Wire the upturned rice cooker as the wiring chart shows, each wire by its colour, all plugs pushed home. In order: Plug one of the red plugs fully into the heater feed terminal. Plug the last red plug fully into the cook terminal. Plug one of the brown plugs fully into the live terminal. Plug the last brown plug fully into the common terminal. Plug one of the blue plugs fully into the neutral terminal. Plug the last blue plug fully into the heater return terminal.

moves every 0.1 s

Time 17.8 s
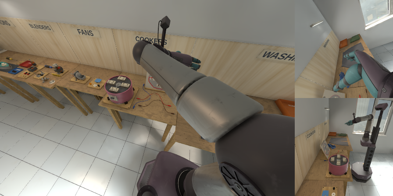C551 R547559360546543577584505447096t515488623i521606624m504606625r487607622l472604602e534528254

R501499499
B501503500
B502510500
R500500499 B504521501
B506531501
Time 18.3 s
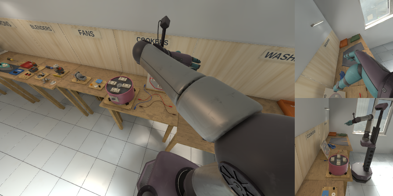C551 R544563361547543577584505446096t515488623i521606624m504606625r487607622l472604602e532531255

B509541502
B511548502
B512555502
B512560502
B513563502
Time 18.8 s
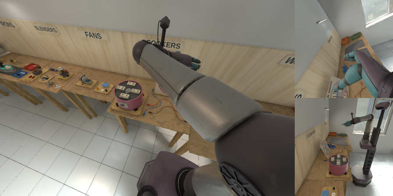C552 R540564360546543577584505446096t515488623i521606624m504606625r487607622l472604602e530532252

B513564503
B513564503
B513563502
B513559502
B511553502
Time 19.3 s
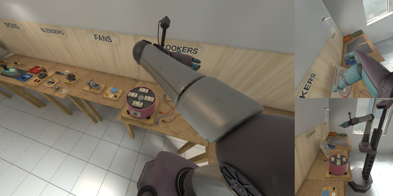C552 R542563360546543578585505447096t515488623i521606624m504606625r487607622l472604602e533531252

B509546502
B508538501
B506529501
B504519501
B502509501
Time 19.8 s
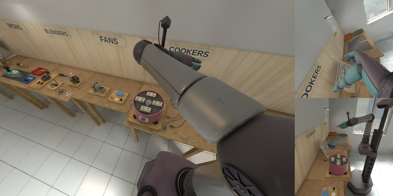C551 R547561358546543577585505447096t515488623i521606624m504606625r487607622l472604602e536529252

hold
hold
hold
hold
hold
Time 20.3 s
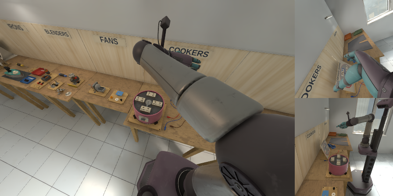C552 R545563358545543578585505448096t515488623i521606624m504606625r487607622l472604602e534531252

hold
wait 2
Ri499500500m500496500
Ri497500500m500476497r500484501l500495502
Ri496500500m501449480r500456492l502471507
Ri495500500m502444456r502437465l506442492
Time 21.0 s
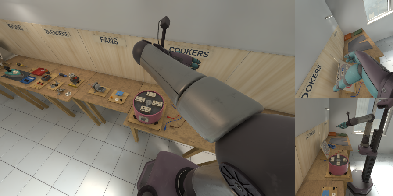C552 R545563358545543578585505448090t515488623i519606624m504581622r487589622l472596606e534531252

Rm502464456r503451448l507440464
Rm501486472r503476456l505465455
Rm501497491r501496478l501491465
Rm500499495
Rr500501496l500500494
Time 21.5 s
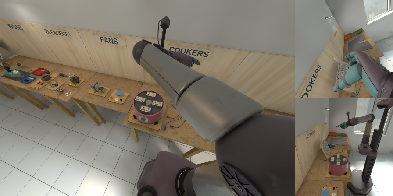C552 R545563358545543578585505448072t515488623i515605624m506543578r490540570l478539562e534531252

hold
hold
Rt500501501i500498501m500500499
R502498498497498498500t500512501i500483499
R504498498493495497500
R509503496488492495500t500514501i500486496
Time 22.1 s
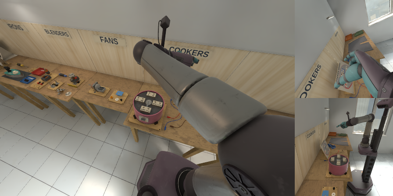C552 R546563358544546577587501450053t515498626i515589623m506544574r490540567l478539560e535531252

R514509494484490494500i501487483
R519517492482489492500t500504498i501489485
R522522491482488492500t500506494i501490488
R524527491482488492500t501510486i501491497
R526530491482488492500t500511483i500494499
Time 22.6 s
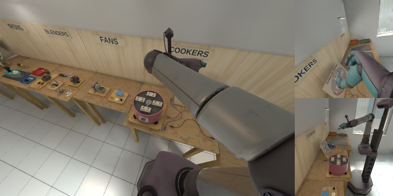C552 R553572355537560571593481468031t516512616i517572608m506544574r490540567l478539560e541530247

R528533490481488492500t500510487i500495500
R529536490481488492500t500509494i500496500
R530538489481488493500t501510498
R530539489482488493500t501503499i501497499r500500499
R530540489482488493500t501511496i502488494m500500498r500500497l501501498
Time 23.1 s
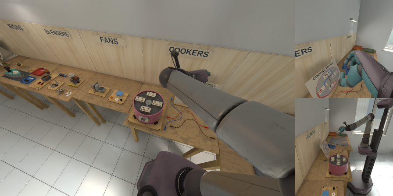C552 R565587351534573559593464491017t517524606i517567607m506544574r490540566l478539560e546529243

R530541489482488492500t500502500i500499500m500500501r500500499l501500500
R530542489482488492500m500500501
R531542489482488492500t501498502i499506503r500500501l500500501
R531543489482489493500
R531543489482489493500
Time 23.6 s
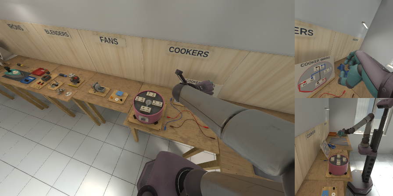C552 R576606346535583544588455516014t518527607i517567608m506544575r490540566l479539559e544530242

R531543489482489493500
R531544490482488492500
R531544490482488492500
R531544490482488492500e483504528
R530544490482488492500
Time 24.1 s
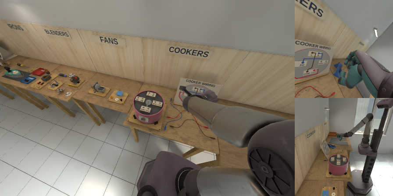C552 R589625341538588528577453542014t518527607i517567608m506544575r490540566l479539559e540530249

R530544490482488492500
R530545489482489493500
R530545489482489493500
R529545489482489493500
R529544490482488492500
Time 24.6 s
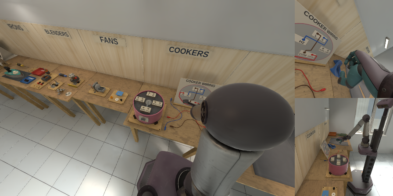C552 R602642339545589512563459566014t518527607i517567608m506544575r490540566l479539559e535534268

R528544490482488492500
R528544490482488493500
R526545491482488493500
R526544491482488493500
R524543491482488493500
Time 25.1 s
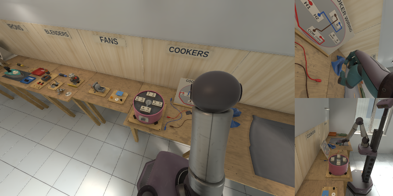C552 R613661335554584497546473585014t518527607i517567608m506544575r490540566l479539559e539544289

R522540492482488493500
R520537493483488493500
R516533493483489493500
R512526495486490494500
R507519497489492495500
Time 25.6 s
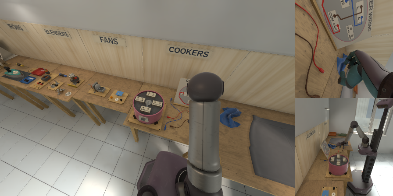C552 R624677331563576487531491595014t518527607i517567608m506544575r490540566l479539559e547558303

R504510498493495497500
R502505499
hold
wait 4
R501499498
R501499497
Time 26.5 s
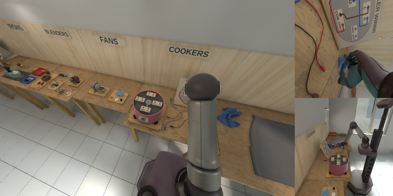C552 R621676332565575486527495596014t518527607i517567608m506544575r490540566l479539559e544559306

hold
hold
hold
R500507498
R500515497500500499500
R500525496500501499500
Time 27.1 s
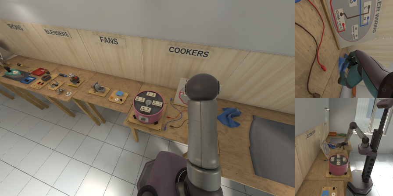C552 R621678332565574486527495596014t518527607i517567608m506544575r490540566l479539559e544560308

R500530495
R500533495
R500534495
R500531495500501500500
R500527496
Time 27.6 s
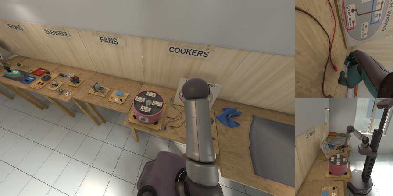C552 R621691330566574485528495596014t518527607i517567608m506544575r490540566l479539559e546572316

R500521497
R500517498
R500513498
R501509499
R501505499
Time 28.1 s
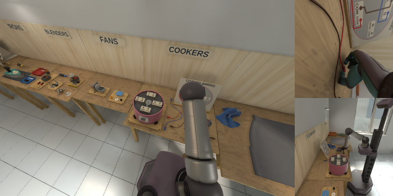C552 R621698329566574484528495596014t517527606i517567608m506544575r490540566l479539559e547579320

hold
hold
hold
R501500499t502504501i500495500
R501498499
hold
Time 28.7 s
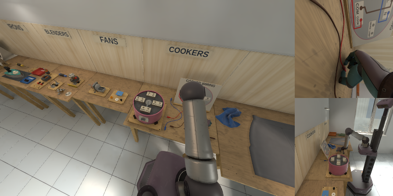C552 R621698330565574484528495596009t516530606i518563608m506544574r490540566l479539559e548579320

Rt502503500i501495500
Rt501502500i501495500
Rt501498500i501495500
Rt500496500i500495500
Ri500495500
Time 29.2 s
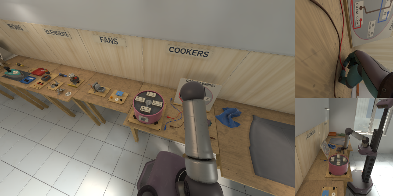C551 R624697329565574484529495596006t517529606i519557608m506544574r490540566l479539559e549578320

Ri500495500
Ri501495499
Rt501505499i501496498m500500499
Rt501511497i502492495m500500497r500500497l500500498
Rt501511496i501493495l501500497
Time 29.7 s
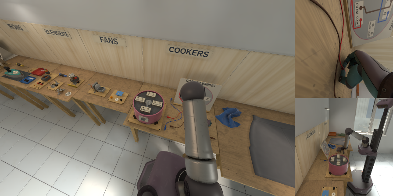C552 R621698329566574484528495596002t518531606i520553608m506544573r490540564l479539558e547579320

Rt501507497m500500497
R500498500500501501500t501508495i501490493m500500497r500500497l501501497
R500492500500502503500t501509495i503488492m500500497
R497483502499504506500t501510494i503487491m500500497r500500497l500500498
R492474503498506509500t500508495i501488492m500500497r500500497l500500498
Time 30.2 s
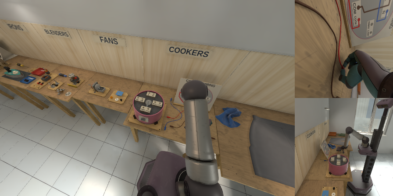C551 R623694329562576482532497595001t518533607i519554608m506544568r491540560l479540555e550574318

R484466507497507513500t500503496i502492495m500500497l500500498
R475462510497506516500t499502497i501493496m500500497r499501497l500501498
R466460513497505518500t499503497i500492495m500500497l500501498
R460460515497504519500t499502498i500493496
R455462517498503520500t500504497i502492495m500501498r500501499l500501499
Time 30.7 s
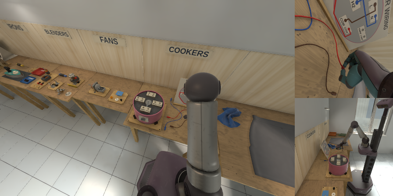C552 R611683333541587474539509592002t518533607i519554608m506544564r490541557l479541552e544558303

R452464518498502520500l500501499
R450466518499501519500t499503497i501493496r500501499
R448468518499500519500i501492495r500501499
R447470517500499519500
R446471518500498519500i502493496
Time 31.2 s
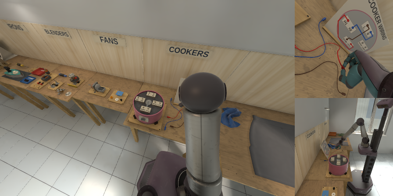C551 R588666342516595473535520591002t518533607i520554608m506545563r490542556l478542551e534544290

R445473518500497519500i501492495r500501500
R444474518501497518500t500505496i501491494
R444476518501496518500t500506496i501490493
R443476518502496518500t500505496i502491494e502491485
R443478518502495518500t500502497i501493495e503493488
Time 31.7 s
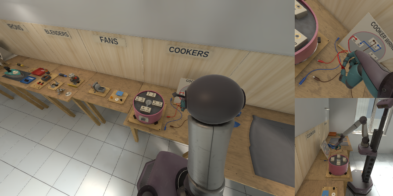C552 R562657350493596474523527593001t518534606i522554608m506545563r490543556l478542551e532540281

R442479519502495518500t500503497i500491495
R441480519503494518500t500501498i498493496
R441481519503494517500t500503498
R442482518504494517500i500492495
R441483518504494517500
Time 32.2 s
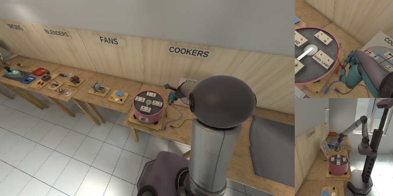C552 R536650358472593476509528596002t518533607i519555608m506545563r490543556l478542551e534538278

R441484518504493517500t500502497i501493495e503502506
R440486518504493517500t500503497i501492495e501504509
R440488518505493517500t500504496i501491494e501506512
R440489518506493517500t499503497i501492495e502508514
R441491518506492518500t500505496i502491494e503509517
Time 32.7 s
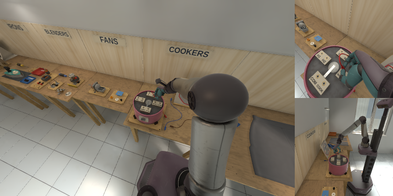C552 R510644366453586477493522597002t518533607i519555608m506545563r490543556l478542551e535540281

R441492518506492518500t499506495i502489493
R442496517507492518500t500507495i502488493
R443499517507492518500t501511494i499486492
R449503515508492517500t501513493i500484491
R456508513508492517500i503484490
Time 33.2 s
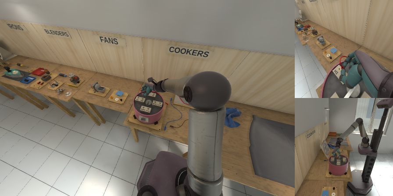C552 R486643373436574478477509597001t517533607i519555609m506545563r490543556l478542551e536546291

R467512509507493515500t502514491i503483489e504524530
R480514506505495512500t502515491
R489511502504496508500
R496507500t501511494i503487492
Rt501507496i502490495
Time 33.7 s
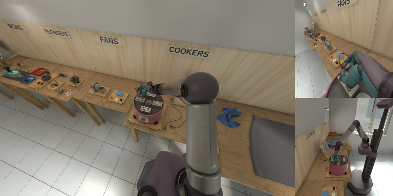C551 R481646376428566478470499596001t518533608i519554609m506545563r490543556l478542551e540552300

Ri502490494
hold
hold
hold
hold
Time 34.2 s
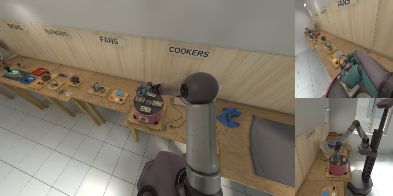C551 R481646376428566478470499596001t517533608i520554610m506545563r490543556l478542551e540552301

R502500498499500501500
R503501497498500501500
R504504497497500502500
R504505496496500501500
R503506497497500501500
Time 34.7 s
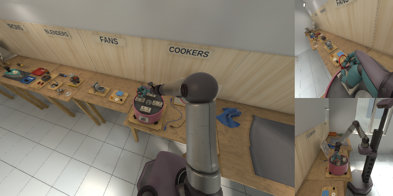C551 R482648375427564476470503595001t517533608i520554610m506545563r490543556l478542551e540553302

R502505498
R501505499
R501504499
R501503499
R501502498
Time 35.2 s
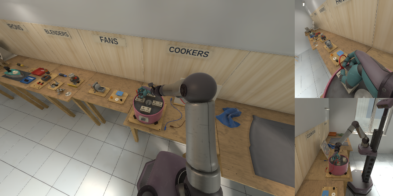C551 R482650375427563475470503595001t518533608i520554609m506545563r490543556l478542551e541554303

R500502498t501508495
Rt501510494i501489493
Rt501511494i501487492
Rt501513493i502486491
Rt501514492i503485490
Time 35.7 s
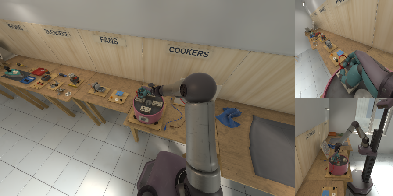C551 R482650375427563475470503595001t519533608i519554609m506545563r490543556l478542551e541554303

Rt501516491i503484489
R501501498
R501502498
R501503498
R501504498
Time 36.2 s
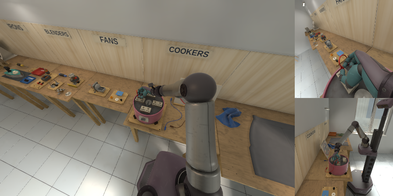C551 R482650375427563475470503595002t519533608i519554609m506545563r490543556l478542551e541554303

R501505498
R500506498
R500506498
hold
R499502498t500512494i502491494
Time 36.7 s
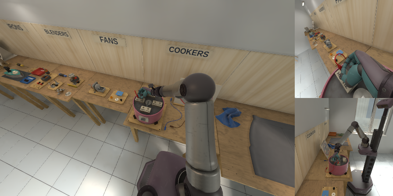C551 R482652375427563475471503596000t519538605i520548606m506545563r490543556l478542551e541555304

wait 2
Rt500512493i502490493
Rt500513493
hold
R498500497t500512493
Rt500508495i501496496m500500502r500499502l500499501
Rt499500499i499505500m500500504r500498506l501499503
Rt499495501i498512501m500498508r500498505l501498507
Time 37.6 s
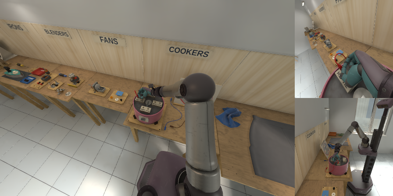C551 R482652375427563475471503596000t518539604i520551605m506544565r490541560l478541553e541555304

Rt499493502i498512502m500499509r500498507l500499505
hold
Rt499495502m500501504r500500504l500500502
Rt500498501m500500502r500500502
Rl501499502
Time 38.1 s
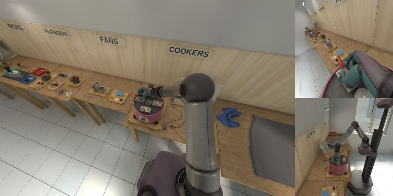C551 R482652375427563475470503595006t517532607i518562608m506543574r490540566l478540558e541555304

R501498499t500501500
hold
R501497499
R501496499
hold
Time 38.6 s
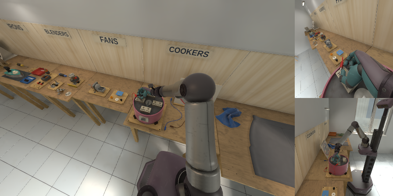C551 R482652375427563475470503595005t517532607i518562608m506543574r490540566l479539559e541555304

R500496499
hold
hold
hold
R501499498
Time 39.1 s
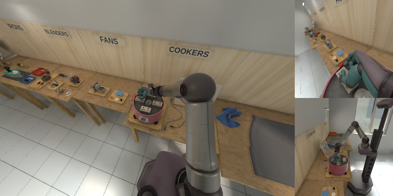C551 R482651375427564475470503595005t517532607i518562608m506543574r490540566l479539559e541555304

hold
hold
hold
hold
hold
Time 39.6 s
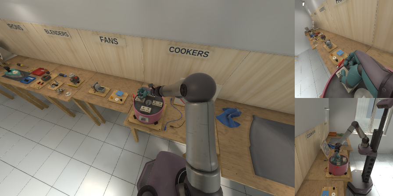C551 R482651375427563475470503595005t517532607i518562608m506543574r490540566l479539559e541555304

hold
hold
hold
R500499499
hold
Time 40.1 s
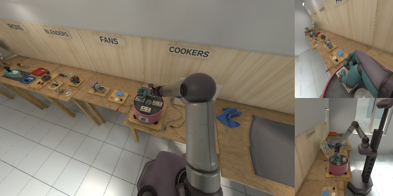C551 R482651375427563475470503595005t517532607i518562608m506543574r490540566l479539559e541555304

hold
hold
hold
hold
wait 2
R498496500503499498500t500494500i499505500
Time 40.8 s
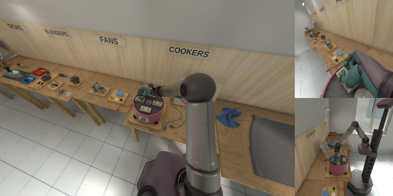C551 R482651375427563475470503595005t517532607i518562608m506543574r490540566l479539559e541555304

R494493501506497495500
R484490502510495491500t500495500
R474490503513493489500
R464492504515492487500
R457495504516492486500
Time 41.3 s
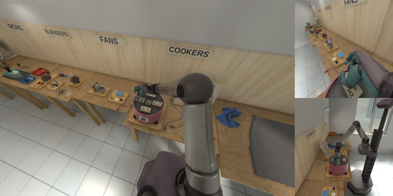C551 R475649377437575479463494593013t517527607i517567608m506543574r490540566l479539559e536553301

R452497504516492486500
R450500503517492485500e466505494
R450502503517492485500
R451505502517491485500
R453507501517491485500
